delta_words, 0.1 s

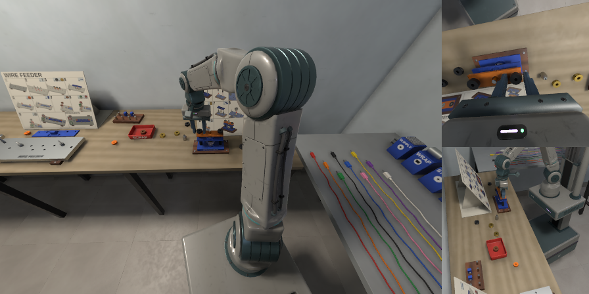R -98 439 513, 0 100 0, -100 0 5, 34. Camera 556, 0 73 68, 100 0 0

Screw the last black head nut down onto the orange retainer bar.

R tipaway 0 close 34
